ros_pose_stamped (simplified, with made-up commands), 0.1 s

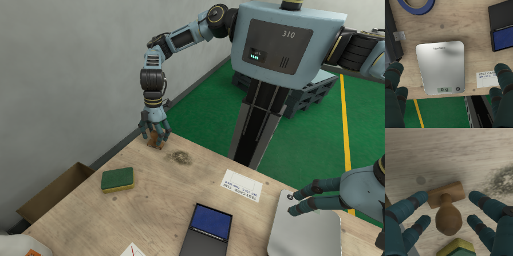R 470 -238 950, 16 10 -98, -1 99 10, 51, tips 19 -34 131, 19 33 131, -19 33 131, -19 -34 131. L 555 289 1130, 0 0 -100, 0 -100 0, 112, tips 19 66 131, 19 -66 131, -19 -66 131, -19 66 131. Camera 810 148 1450, -63 -41 -67, -58 81 5
right_pose: {position: {x: 0.4697, y: -0.2384, z: 0.9497}, orientation: {x: 0.001, y: 0.995, z: 0.052, w: 0.080}}
right_gripper: {position: 0.0507}
right_thumb: {thumb_x: 0.0189, thumb_y: -0.0338, thumb_z: 0.1312}
right_index: {index_x: 0.0186, index_y: 0.0331, index_z: 0.1310}
right_middle: {middle_x: -0.0186, middle_y: 0.0333, middle_z: 0.1310}
right_ring: {ring_x: -0.0186, ring_y: -0.0337, ring_z: 0.1309}
left_pose: {position: {x: 0.5555, y: 0.2895, z: 1.1302}, orientation: {x: -1.000, y: 0.000, z: 0.001, w: 0.000}}
left_gripper: {position: 0.1117}
left_thumb: {thumb_x: 0.0186, thumb_y: 0.0661, thumb_z: 0.1310}
left_index: {index_x: 0.0186, index_y: -0.0661, index_z: 0.1310}
left_middle: {middle_x: -0.0186, middle_y: -0.0661, middle_z: 0.1310}
left_ring: {ring_x: -0.0186, ring_y: 0.0662, ring_z: 0.1310}

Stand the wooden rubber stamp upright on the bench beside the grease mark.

right_pose: {position: {x: 0.4693, y: -0.2384, z: 0.9541}, orientation: {x: 0.001, y: 0.995, z: 0.052, w: 0.080}}
right_gripper: {position: 0.0519}
right_thumb: {thumb_x: 0.0189, thumb_y: -0.0342, thumb_z: 0.1311}
right_index: {index_x: 0.0186, index_y: 0.0334, index_z: 0.1313}
right_middle: {middle_x: -0.0186, middle_y: 0.0337, middle_z: 0.1314}
right_ring: {ring_x: -0.0186, ring_y: -0.0345, ring_z: 0.1307}
left_pose: {position: {x: 0.5557, y: 0.2894, z: 1.1301}, orientation: {x: -1.000, y: 0.000, z: 0.001, w: 0.000}}
